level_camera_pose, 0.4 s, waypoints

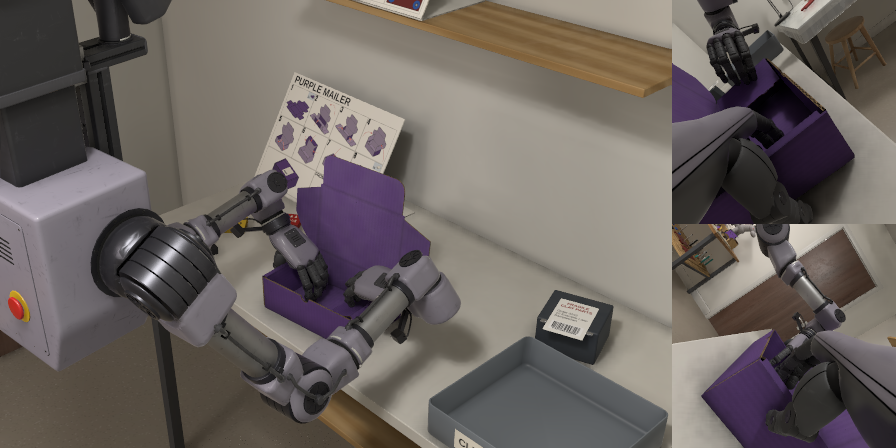R 38 1040 1480, -17 82 55, -77 -46 45, 35, tips 14 21 124, 23 72 125, 5 71 125, -13 71 122, -33 72 110. L -101 1096 1628, 5 100 -1, -73 4 68, 69, tips 17 -3 124, 24 -88 125, 5 -86 125, -14 -83 122, -35 -82 109. Base. Camera 1872, -1 50 87, 100 2 0
R510760620483582555423454545035t500500500i500500500m500500500r500500500l500500500 L475774657505600499427504568069t500500500i500500500m500500500r500500500l500500500 B500500500

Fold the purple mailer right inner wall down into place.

R508762621503591541422477558021t501502501i500497500m500499500l500501500 L474777656503600500427502568069t498499500i500502500m500499500
